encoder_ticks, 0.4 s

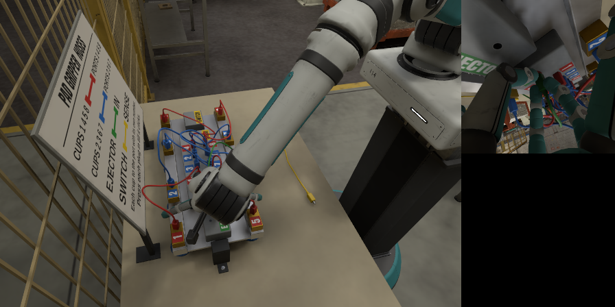R joints -25 61 73 -37 69 136, 649 119 114, 0 -62 -78, 0 -78 62, 12, tips 0 -14 145, 111 -36 131, 11 9 146, -11 9 147, -113 -37 129. Torso joints 806. Base. Camera 695 518 668, -16 -67 -73, -97 22 1
1764,2740,2875,1625,2838,3591,12,0,-14,145,111,-36,131,11,9,146,-11,9,147,-113,-37,129,806,0,0,2048

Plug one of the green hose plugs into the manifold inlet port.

1763,2759,2869,1622,2832,3599,40,0,-36,153,113,-37,129,-27,0,120,28,-1,120,-113,-36,129,806,0,0,2048
